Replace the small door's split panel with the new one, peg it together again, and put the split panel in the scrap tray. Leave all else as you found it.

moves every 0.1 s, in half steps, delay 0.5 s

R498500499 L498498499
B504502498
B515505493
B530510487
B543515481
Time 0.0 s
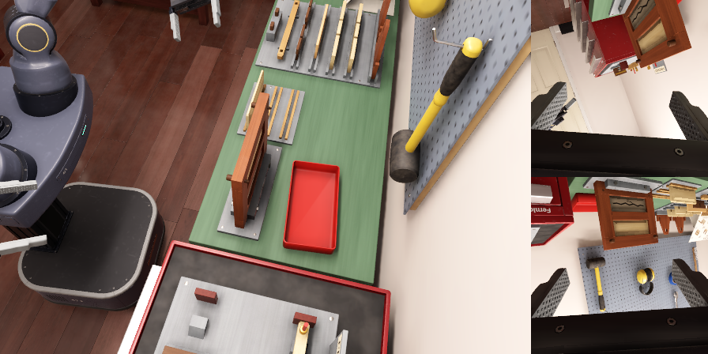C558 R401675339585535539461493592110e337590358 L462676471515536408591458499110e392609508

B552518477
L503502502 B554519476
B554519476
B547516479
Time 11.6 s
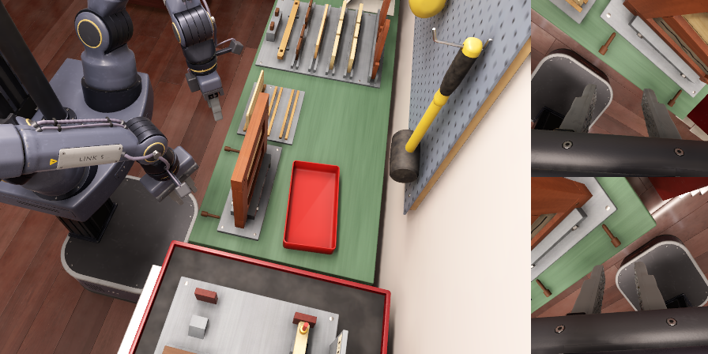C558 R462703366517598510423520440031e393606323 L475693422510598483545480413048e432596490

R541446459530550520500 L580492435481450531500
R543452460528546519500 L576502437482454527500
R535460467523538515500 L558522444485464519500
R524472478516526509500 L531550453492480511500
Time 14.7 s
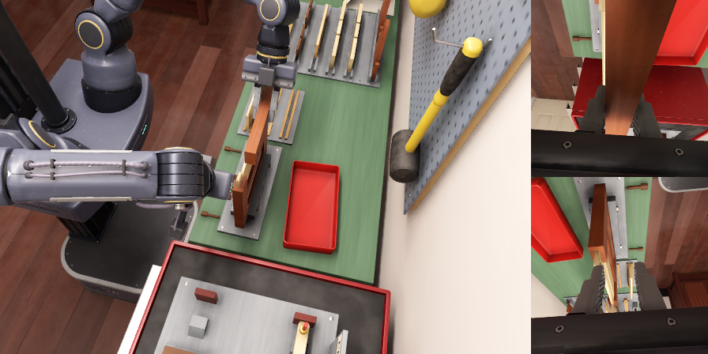C558 R483677361511588546403500523031e403612319 L509678404489587451597500477023e457609481

R523572563 L517572583
R514578548e552532512 L517570581
R505570534e539530505 L517570581
R502554524e532526504 L518574582
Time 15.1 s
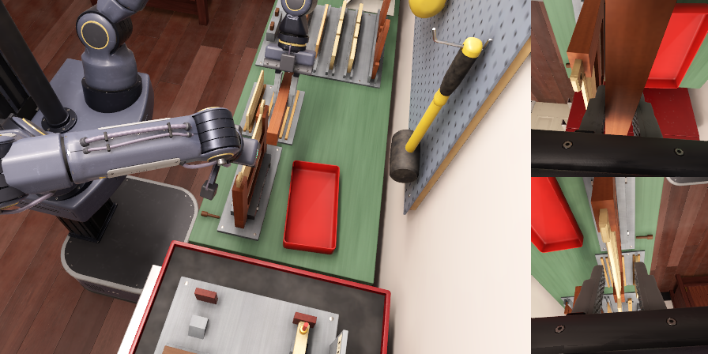C558 R494681379510589544403500523031e418616324 L518688422489586451597500477023e460614489

R502536517 L516572575
R500528513 L512578570
R500514507 L509580547
L503582525
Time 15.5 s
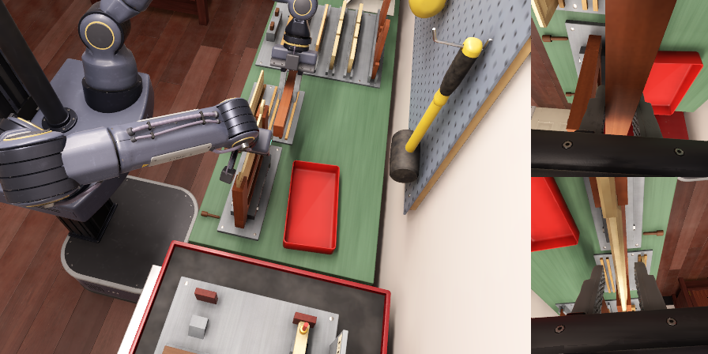C558 R498696392509590543403500522031e429622328 L522703439489586451597500477023e464621496

L500576507
L499560502
L498540499
L498524499
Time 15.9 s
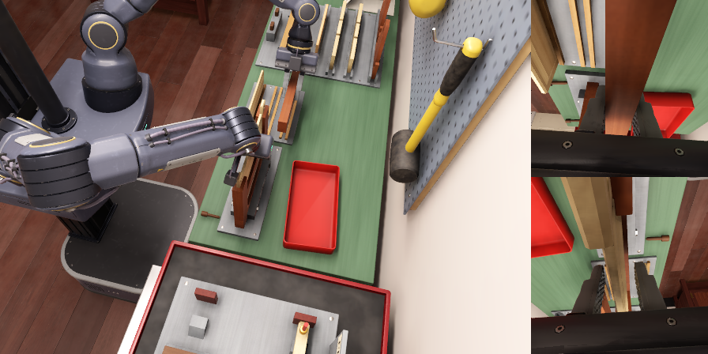C558 R499704395510590543403500523031e432624328 L526720454489586451597500477023e468630502

L498510499
hold
hold
R497500500500500500469 L496500499498500499520
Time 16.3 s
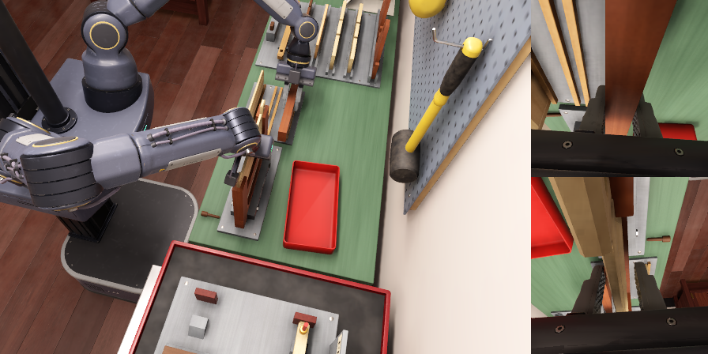C558 R499704395510590543403500523031e432624328 L526735456489587451597500477023e472637502

hold
hold
R498498499 L498500499499500502500
hold
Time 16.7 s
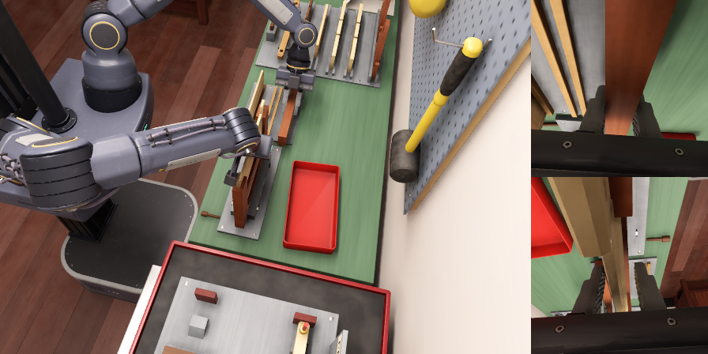C558 R499704395510590543403500523031e432624328 L527737456489587452597500477023e473638502

hold
hold
hold
hold
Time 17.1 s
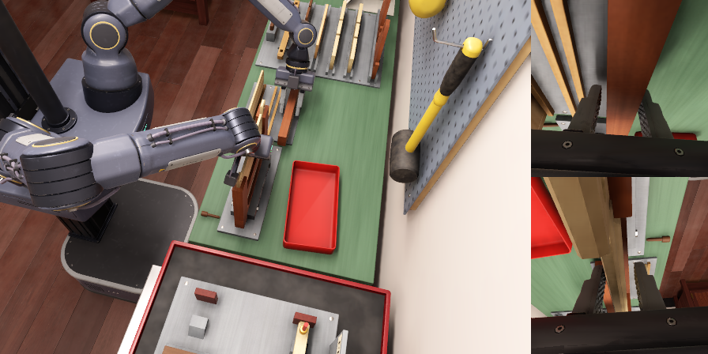C558 R499704395510590543403500523016e432624328 L526737456489587451597500477043e473639502

hold
R496498499 L497498498
hold
L498496499
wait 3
R496484499 L497482500
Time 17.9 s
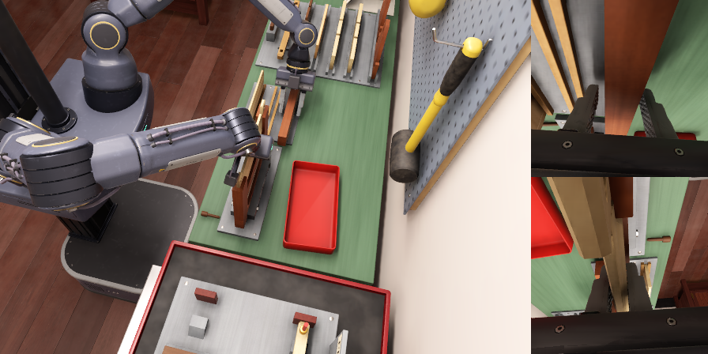C558 R499704395510590543403500523014e432624328 L526737456489586451597500477043e473639502

R496468499 L496460499500500500486
R496444499 L495428496e480464500
R496426499 L496404492503500500500e474452495
R496404499 L495390484504500498500
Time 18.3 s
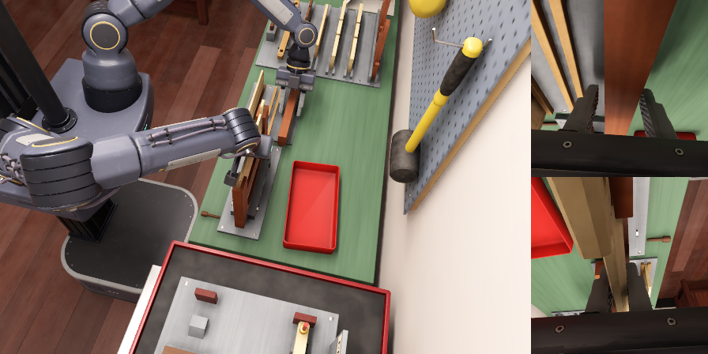C558 R499704395510590543403500523014e432624328 L527737456489586451597500477043e473638502

R496396499 L491390476507500498500
R497394500e483478512 L490390470508502499500
R494400501e487484510 L490392467508502499500
R483426492e480482503 L489394464508500499500
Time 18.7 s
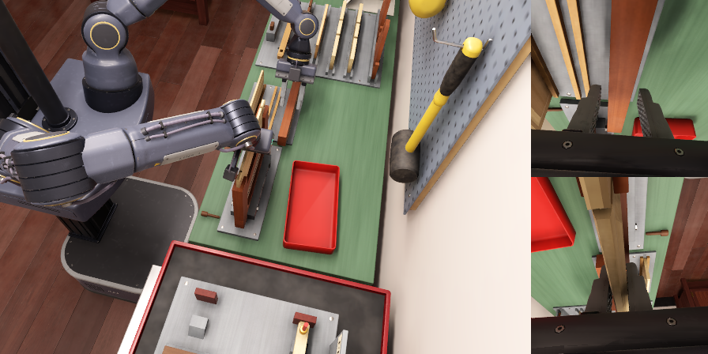C558 R499694395510590543403500523014e429620329 L526724456489587451597500478030e469631502

R465450486 L486396459510500497500
R440478470 L477406447510500497500
R424494455 L471416433510500497500
R424504435 L462436421508500499500
